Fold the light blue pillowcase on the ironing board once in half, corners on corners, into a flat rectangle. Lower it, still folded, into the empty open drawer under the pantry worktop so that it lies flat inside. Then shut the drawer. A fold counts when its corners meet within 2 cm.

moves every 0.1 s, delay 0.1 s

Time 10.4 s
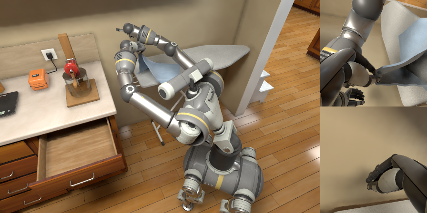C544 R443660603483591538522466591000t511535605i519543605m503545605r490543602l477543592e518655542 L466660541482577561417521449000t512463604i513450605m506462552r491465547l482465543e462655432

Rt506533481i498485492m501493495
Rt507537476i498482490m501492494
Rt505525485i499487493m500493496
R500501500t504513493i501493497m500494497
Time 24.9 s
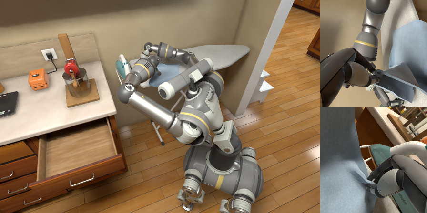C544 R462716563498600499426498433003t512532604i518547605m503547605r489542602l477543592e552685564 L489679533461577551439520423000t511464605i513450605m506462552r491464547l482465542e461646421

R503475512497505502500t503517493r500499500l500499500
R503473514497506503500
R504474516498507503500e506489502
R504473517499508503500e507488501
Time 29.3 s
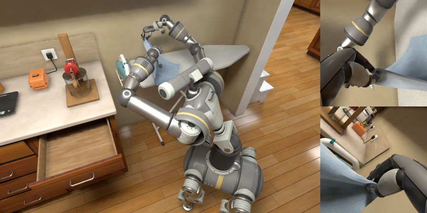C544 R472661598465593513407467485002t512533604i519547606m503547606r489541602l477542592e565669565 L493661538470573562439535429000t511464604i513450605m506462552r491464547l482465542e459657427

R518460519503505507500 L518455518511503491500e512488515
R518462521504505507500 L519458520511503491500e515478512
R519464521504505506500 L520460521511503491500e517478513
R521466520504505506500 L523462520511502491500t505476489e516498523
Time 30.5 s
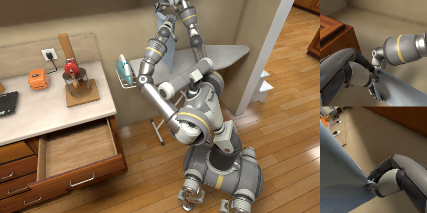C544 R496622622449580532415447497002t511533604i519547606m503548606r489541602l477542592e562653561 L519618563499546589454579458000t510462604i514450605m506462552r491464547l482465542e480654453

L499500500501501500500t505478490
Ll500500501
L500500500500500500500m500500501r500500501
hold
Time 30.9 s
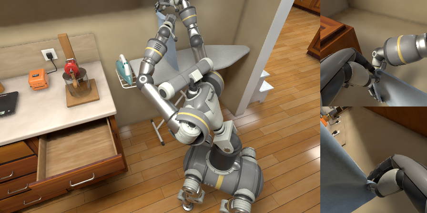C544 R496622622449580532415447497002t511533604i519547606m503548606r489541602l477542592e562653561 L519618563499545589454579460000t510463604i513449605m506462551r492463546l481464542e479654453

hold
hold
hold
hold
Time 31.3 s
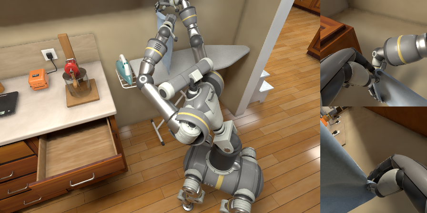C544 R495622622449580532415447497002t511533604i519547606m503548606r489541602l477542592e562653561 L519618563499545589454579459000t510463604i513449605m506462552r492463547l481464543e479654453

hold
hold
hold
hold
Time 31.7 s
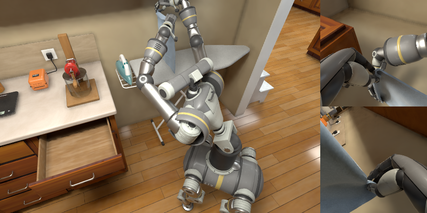C544 R495622622449580532415447497002t511533604i519547606m503548606r489541602l477542592e562653561 L519618563499546589454579459000t510463604i513449605m506462552r492463547l481464543e479654453

hold
hold
hold
hold
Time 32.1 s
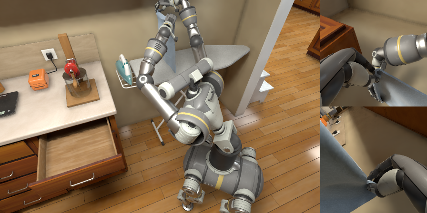C544 R495622622449580532415447497002t511533604i519547606m503548606r489541602l477542592e562653561 L519618563499546589454579459000t510463604i513449605m506462552r492463547l481464543e479654453

hold
hold
hold
hold
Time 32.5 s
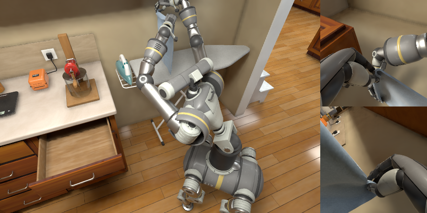C544 R495622622449580532415447497002t511533604i519547606m503548606r489541602l477542592e562653561 L519618563499546589454579459000t510463604i513449605m506462552r492463547l481464543e479654453

hold
hold
hold
hold
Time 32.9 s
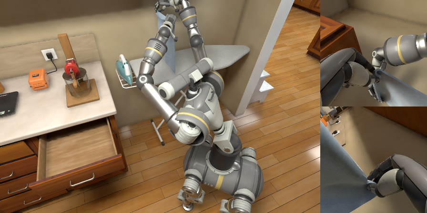C544 R495622622449580532415447497002t511533604i519547606m503548606r489541602l477542592e562653561 L519618563499546589454579459000t510463604i513449605m506462552r492463547l481464543e479654453

hold
hold
hold
hold
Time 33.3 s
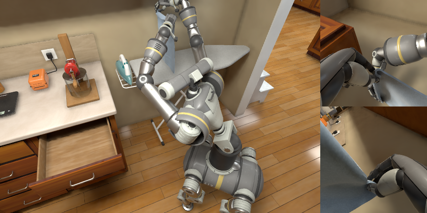C544 R495622622449580532415447497002t511533604i519547606m503548606r489541602l477542592e562653561 L519618563499546589454579459000t510463604i513449605m506462552r492463547l481464543e479654453

hold
hold
hold
hold
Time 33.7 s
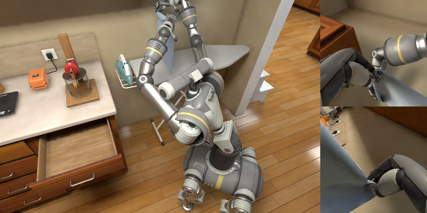C544 R495622622449580532415447497002t511533604i519547606m503548606r489541602l477542592e562653561 L519618563499546589454579459000t510463604i513449605m506462552r492463547l481464543e479654453

hold
hold
hold
hold
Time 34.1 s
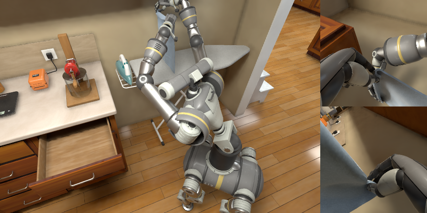C544 R495622622449580532415447497002t511533604i519547606m503548606r489541602l477542592e562653561 L519618563499546589454579459000t510463604i513449605m506462552r492463547l481464543e479654453

hold
hold
hold
hold
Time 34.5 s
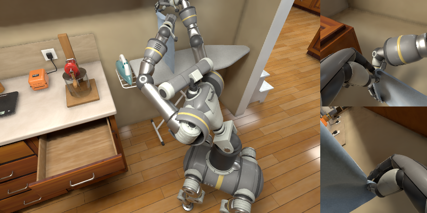C544 R495622622449580532415447497002t511533604i519547606m503548606r489541602l477542592e562653561 L519618563499546589454579459000t510463604i513449605m506462552r492463547l481464543e479654453

hold
hold
R494507498500500499500 L493506497498500502500
R486514495500500498500i498489496 L485514494496500504500t505482492i504519492
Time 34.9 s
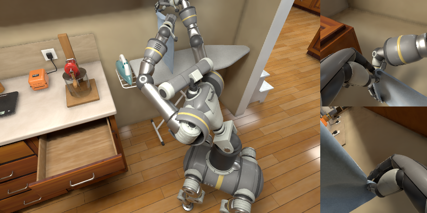C544 R495622622449580532415447497002t511533604i519547606m503548606r489541602l477542592e562653561 L519618563499546589454579459000t510463604i513449605m506462552r492463547l481464543e479654453

R480517493499500498500 L479518492494500505500t505485494i503516494
R479518492499500498500t503515494 L478518491493500507500t503487495i501514495e487495484
R478518491499499497500r500499500 L478516490493502509500i496511496e488492483
R476517490499498497500 L477516489493503510500t505488496i499510496e489494485
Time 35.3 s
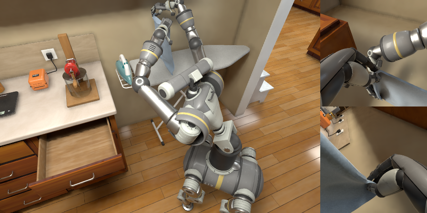C544 R488629619452582532414450498002t511533604i518548606m503548606r489541602l477542592e562658563 L510625560495552585448571453000t509463604i516451605m506462552r492463547l481464543e474654447

R471519490498497497500 L472519490491503510500t506490497i500509497e490496485
R469520490498497496500 L470519489490503511500t506490497i501508497e492493486
R468520488498497496500 L470519488490502510500t506491497e493489484
R468522487498497496500 L469521487489500508500t506490497e494487483
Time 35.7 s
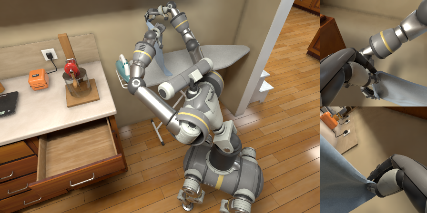C544 R476638614455585528411455495002t511533604i518548606m503548606r489540602l477542592e556661562 L498634555489562578435555447000t507463604i514451605m506462552r492463547l481464543e470651441

R466526487498496495500 L467524487489499507500t506491497l501501500e494490485
R465526487498496495500 L466526488489498506500i500507498m500501501e493499489
R465526487499496496500 L466526487489498505500r500501501l501501501e493504492
R466527487499496496500 L467527487488498505500
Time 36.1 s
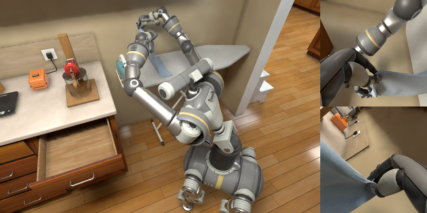C544 R461649608460589523408461492002t511533604i518548606m503547606r489540602l477542592e547663561 L484644549481572567431539439000t508464604i514451605m506462553r492463547l482465543e467648434

R466528488498496495500 L467527488488498505500
R468527488498496495500 L469527489489498504500t506491497
R473523490498496496500 L474523490491498502500m500500501
R481517493499497498500 L481516493493498501500
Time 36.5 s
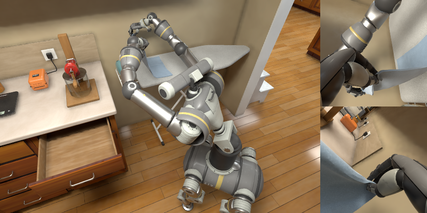C544 R446661602465592518406467487002t511533604i518548606m503547606r489540602l477542592e535664556 L469657543474581553430523432000t508464604i514451605m506463553r492464548l482465544e464651432

R491508496500498499500 L490508496496499501500
R498503499
hold
hold
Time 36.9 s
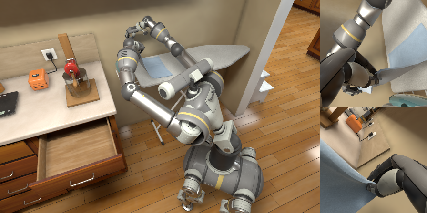C544 R441666600467593516406469484002t511533604i518548606m503547606r489540602l477542592e530664553 L464662541473584547431517430000t508465604i514452605m506463554r492464548l482465544e463652432

R500500500
hold
hold
hold
hold
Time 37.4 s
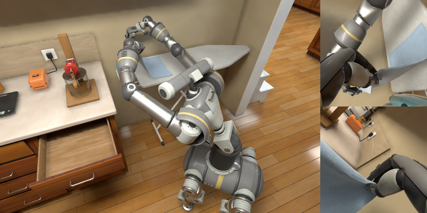C544 R441666600467593516406469484002t511533604i518548606m503547606r489540602l477542592e530664553 L464662541472584547431517430000t508465604i514452605m506463554r492464548l482465544e463652432

hold
R501501500499500500500 L501502500
R505508502498499500500 L507508502501503502500
R510516505497498499500 L513516505501506504500e498506501
R516525508495497498500 L520524508501508506500e499507503
R521530508494497498500 L526530510501510507500
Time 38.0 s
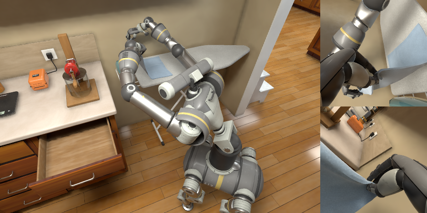C544 R443669601467594513406470483002t511533604i518548606m503547606r489540602l477542592e532666555 L467665542472582549428516433000t508465604i514452605m506463554r492464548l482465544e463654432

R526533509495497497500 L531533511502511506500e501511508
R527534511496497497500 L533536512501510505500e503508510
R528533511497498497500 L533535512500509503500e505509513
R530530512498499497500 L534533512500508502500
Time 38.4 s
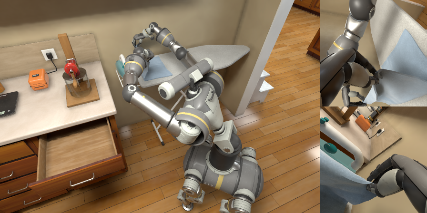C544 R454684605471595505406472481002t511533604i518548606m503547606r489540602l477542592e540675560 L480680547473579555417510445000t508465604i513452605m506463554r492464548l482465544e463658436

R530526512499499497500 L534530513500507501500
R529524511500500497500 L533528513500506500500
R529523511501500496500 L531527512500505499500
R528522511501500495500e523505503 L530527511500504499500
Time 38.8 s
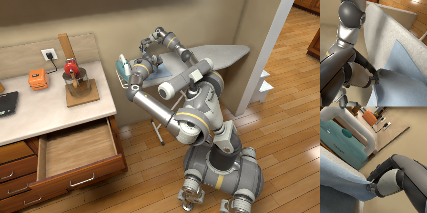C544 R467696610475597503405476481002t511533604i518548606m503547606r489540602l477542592e552683564 L495693553477578558411508455000t508465604i513452605m506463554r492464548l482465544e467664443

R525522509501500495500 L528527510500504500500
R523522509501500495500 L526526509500504500500
R520521508501500495500 L522524508500503500500
R517519506501500495500 L518521507501502500500
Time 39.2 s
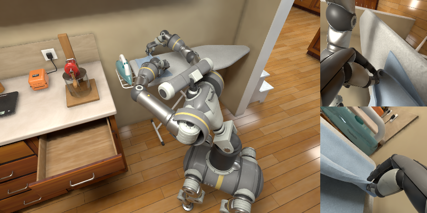C544 R480707615483598505403484480002t512533604i518548606m503547606r489540602l477542592e562686565 L509707558482579559408508461000t508465604i513451605m506463554r492464548l482465544e472673451

R513516504501500495500 L515518505501502500500
R510513504501500496500 L512514504
R505508502501500497500 L507508502
R502503501
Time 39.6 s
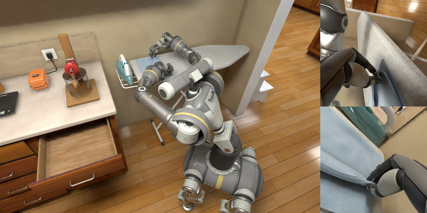C544 R485713617489599506402490480002t512533604i518547606m503547606r489540602l477542592e563687565 L514714560483578560408509463000t508465604i513451605m506463554r492464548l482465544e475676454

L500500500
R500500500
hold
Rt503515494m500495498 Li501506498
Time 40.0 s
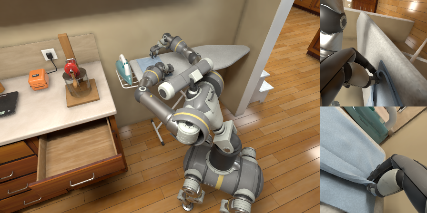C544 R486714617490599507402492480002t512533604i518547606m503547606r489540602l477542592e564687565 L515714560483578560408509463000t508465604i513451605m506463554r492464548l482465544e475677454

Rt502506497i500497498m500502499r500507501l498506501 L501499499t504499499i500500499m500500502r500500501l500500501
Rt501489500i500511500m500514500r498521502l498519502 L501500498t504515501i499488501r500503503l500501503
Rt501478501i500521500m500518500r499528501l500526500 Lt504525500i499480500m500500505r500501504l501502506
Rt501475501i500522500m500516500r500519500l501522499 L500500499t503526500i499480500l500501505
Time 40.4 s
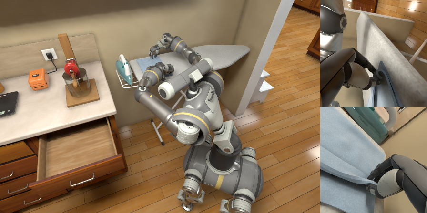C544 R486714617490599507402492480011t512529604i518552605m503554605r488552604l474553594e564687565 L515714560483578560408509463004t511471605i513446606m506463556r492466550l482466545e475676454

Rt500483500m500513499r502508498 Lt501517499i500488499m499500505r500500502
R501500500t500493500i500505500m500507500r502506498l501506499 Lt500507500i500496500m499501504r500500502
R506500503i500501500 L500499500t500501500l500500501
R513500506 L500498500r500500502
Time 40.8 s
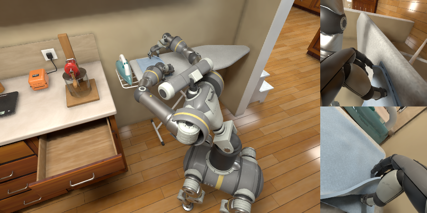C544 R486714617490599507402492480049t513508604i518570606m503569605r490568602l476571592e564687565 L515714560483578560408509463033t512492605i513430605m505463562r492466553l482467549e474676453

R516499507 L501492500r500500502
R517499507 L501486500
R516498506499502501500 L501484501e502489501
R517497506499504500500 L501484501e502489500
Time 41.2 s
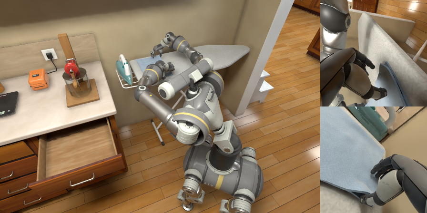C544 R493714620490599507402491481049t513508605i518570606m503570605r490571602l476572592e567687566 L516710560483578560408509463031t512491605i512430606m505464562r492466555l482467550e474674453

R517495506499508500500 L502484501e503490501
R516493505499513500500 L502485500
R514491503498519500500 L501490500
R512488500497525500500 L500497500
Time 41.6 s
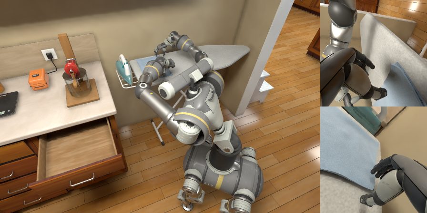C544 R501711622491599506400491497049t513508605i518570606m503570605r490571602l476572592e575685565 L516703560483578560408509463031t512491605i512430606m505464562r492466555l482467550e476670454

R510487498497527500500
R508486498497527501500
R505487499497528501500
R502489500497526501500
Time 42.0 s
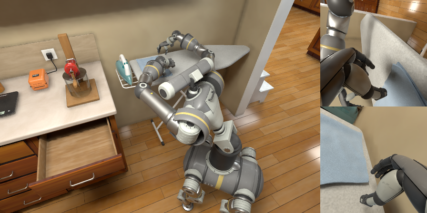C544 R505705622493600505410491542049t513508605i518570606m503570605r490571602l476572592e589681564 L516703560483578560408509463031t512491605i512430606m505464562r492466555l482467550e476670454

R501493500498516501500
hold
hold
hold
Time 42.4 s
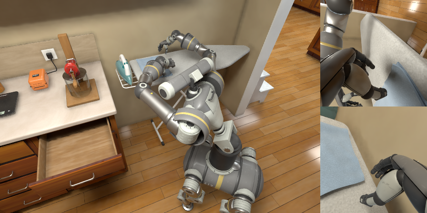C544 R505703622493600505417491555049t513508605i518570606m503570605r490571602l476572592e590681564 L516703560483578560408509463031t512491605i512430606m505464562r492466555l482467550e476670454

R501500487500504500500 L493500498497494497500
R503501473500508500500 L485501496495487493500
R506501464499511500500 L479500493494482490500
R507502459499513499500 L476500493492478489500e492490490
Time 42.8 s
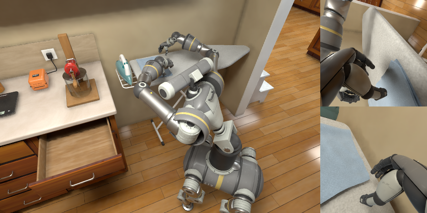C544 R506703614493600505422491562049t513508605i518570606m503570605r490571602l476572592e594679563 L512703558482582554414513451031t512491605i512430606m505464562r492466555l482467550e475668452

R506503457499513499500 L475502493491477488500e491499490
R506502457499513500500 L475502493492477488500e492499492
R506501458499513500500 L475501493492477488500e493500492
R506502458499513499500 L476500493491477488500e495498494
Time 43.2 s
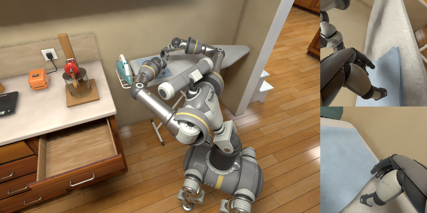C544 R509704595495600506436492576049t513508605i518570606m503570605r490571602l476572592e603675559 L501704555481591536440518422031t512491605i512430606m505464562r492466555l482467550e471665448

R505502458499514499500 L476501493491477488500e497494495
R505502458499514500500 L474502493492476489500e496500495
R506501457499513500500 L474501493492476489500e496504496
R506502458498513499500 L475502493492478488500
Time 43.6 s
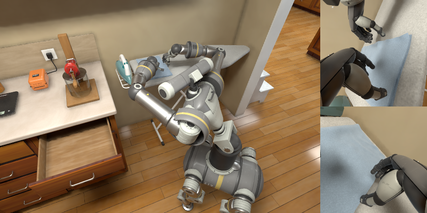C544 R512705574496600506455493589049t513508605i518570606m503570605r490571602l476572592e603675559 L488705550491598516479514403031t512491605i512430606m505464562r492466555l482467550e468665445

R505502464499512499500 L477502494493481490500
R504501471499509499500 L482501495494485493500
R503501484 L491500497497492496500
R501501495499501500500
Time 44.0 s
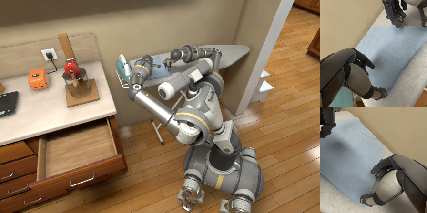C544 R514705561498600505467495594049t513508605i518570606m503570605r490571602l476572592e598678562 L481705548500600507502507400031t512491605i512430606m505464562r492466555l482467550e468665444

hold
R499500500500500500500 L500500500
hold
R500502500 L500502500
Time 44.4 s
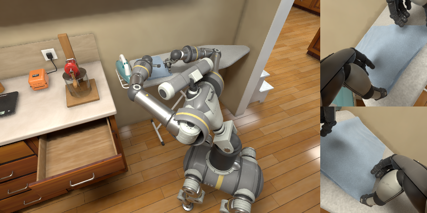C544 R514705561498600505468495594049t513508605i518570606m503570605r490571602l476572592e597678562 L481706548500600507502507400031t512491605i512430606m505464562r492466555l482467550e468665444

R500511500 L499511501500499500500
R499521500501500500500 L499521502501499500500
R499526500 L500526502
R500524500 L500524500e497519500
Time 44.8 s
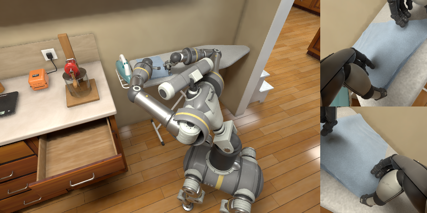C544 R514713561498600506468494594049t513508605i518570606m503570605r490571602l476572592e598678561 L481714549500600507503507400031t512491605i512430606m505464562r492466555l482467550e467669445

R501514500 L500513500e498515500
L500504500
hold
hold
Rt500503500i500497500m500496500r500496500l500497500 Lt500497500i500503500
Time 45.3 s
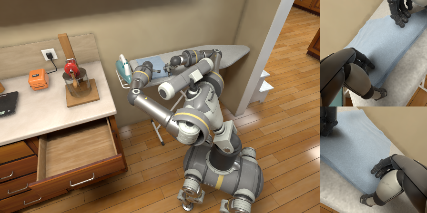C544 R514716561497600506468493594049t513508605i518570606m503570605r490571602l476572592e599678561 L481716548500600508503508400032t512491605i512430605m505464562r492466555l482467550e467673445

R500501500t500507500i500493500m500493500r500493500l500493500 Lt500494500i500507500
Rt500510500i500490500m500490500r500490500l500490500 Lt500490500i500510500
R500502500t500511500i499488500m500488500r500489500l500489500 Lt500489500i500511500
Rt500511500i499488500m500487500r500488500l500489500 L499502500t501489500i501512500
Rt500511500i500487500m500487500r500488500l500489500 Lt501490500i501514500
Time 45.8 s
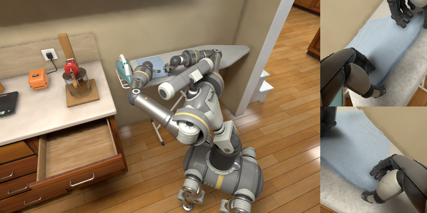C544 R514716561497600506468493594034t513517605i518564606m503563606r490561602l476562592e599678561 L481716549500600508503508400023t512485605i512435606m505464562r492466555l482467550e467673445

Rt500509499i500488499m500498499r500493500l501496500 Lt500489500i500502499
Rt501509497i500491498m500495498r500495500l501496500 Lt500495500i500507499
Rt502517494i499488496m500493497r500495500l500496500 Lt501491497i502517496m500499499r500500499l501500499
Rt502519492i499486495m500491498 Lt501486495i503525494m501500497r500500497l501500498
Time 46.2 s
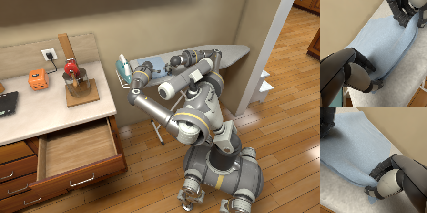C544 R514716561497600506468493594015t513528604i518555606m503556605r490551602l477553592e599678561 L481716549500600508503508400010t513474605i512437606m505464562r492466555l482467550e467673445

Lt502483493i504528491
Rt501512495 Lm500500497l501500498
Lt501488495m500500497r500500498l500500498
Li503517493r500500498
Ri499488496m501495498l501499500 Li503518493m500500497r500500498l500500498
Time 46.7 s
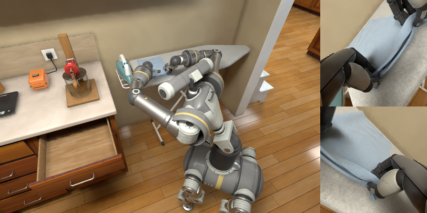C544 R514716561497600506468493594004t513536602i518552605m503552605r490548602l476549592e599678561 L481716549500600508503508400000t514466602i514450604m505464558r492466552l483467547e467673445

Rt501512495r500498500 Lr500500498
Lt500488495m500500497r500500498l500499498
Lt500487494i502519492r500500498
Rm500495498l500499500 Lm500499498r500499498l500499498
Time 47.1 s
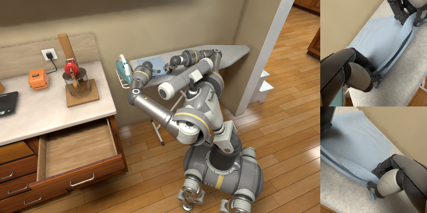C544 R514716561497600506468493594003t513536602i518552605m504552605r490547603l477548592e599678561 L481716549500600508503508400000t515466602i515450605m505464555r492466549l482466545e467673445

hold
Lt501486494m500499499
R501502500500501499500 Lr499499499l500499499
Ri500488496m500494498
hold
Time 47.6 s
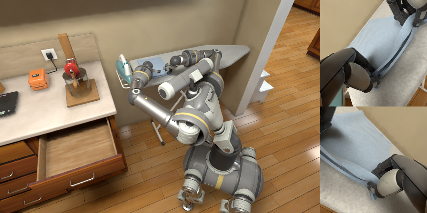C544 R514716561498600507468493595003t513536602i517551605m503551604r490547603l477547592e598678561 L481716549500600508503508400000t514466602i513451605m506463553r492465547l482465543e467673445

Lr500499499
R500500500t501513495i499488496 L498500500
R499491502 L497491502501500500500
R497479504i499488496r500499499 L496478504502500501500
R495465507502499500500r500498499l500499500 L495464506504500501500
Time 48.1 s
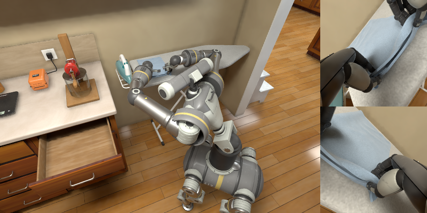C544 R514715562498600506468493595003t513536602i518551605m503550604r490546603l477547592e598679561 L481715549500600509503509400000t514467602i513451605m506463553r492464547l482465543e467673445

R493455508503498501500t501514494i499487496 L494455507505500500500e504481501
R491450508504498501500m501494499r500499500e481499505 L492450507506500500500e505478501
R490448507504498501500i499487495m501494498 L492447506508500501500e504478498
R489446506506498502500i499487495r500499500l500499500 L492446504509499501500e504471494
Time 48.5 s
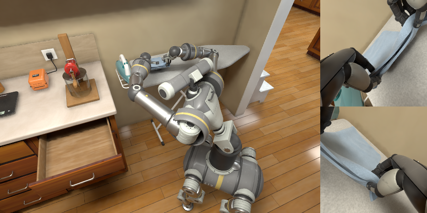C544 R511696565497599510466489594002t514535603i518550606m503550605r490545602l477546592e592679563 L478696552499599516503516401000t514466602i513451605m506463553r492464547l482465543e468665445

R489447505507497503500 L491446502510498500500e503472493
R488447504508496504500t501512495i499489496m500495498e475488503 L491447500511497501500e501477492
R487448503510495504500r500499500e480482501 L490448499512496501500e499482491
R488450503511494505500t500510496e482483500 L491450498512495501500e499486491
